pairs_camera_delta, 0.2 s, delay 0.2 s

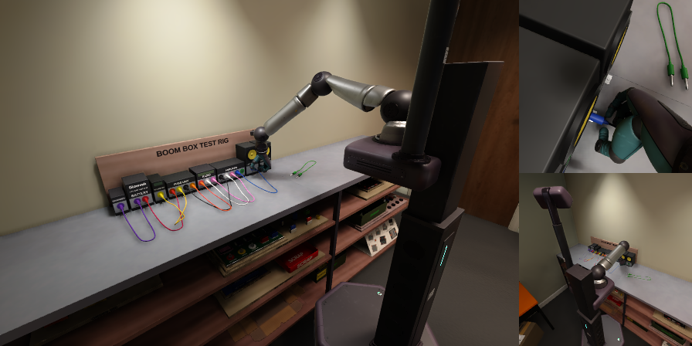R -23 -9 1296, -53 78 34, 73 22 65, 9, tips 17 30 107, 18 64 108, 7 43 74, -10 40 66, -21 39 59. Base. Camera 515, -3 -92 -38

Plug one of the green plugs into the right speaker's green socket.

position x=+4 y=-4 z=-2 rotation rx=+0.3 ry=-0.1 rz=+0.1 thumb thumb_x=+0 thumb_y=+0 thumb_z=+0 index index_x=+0 index_y=+1 index_z=+0 middle middle_x=+0 middle_y=+0 middle_z=+0 ring ring_x=+0 ring_y=+0 ring_z=+0 little little_x=+0 little_y=+0 little_z=+0 | base forward=+0 left=+0 turn_left=+0.0
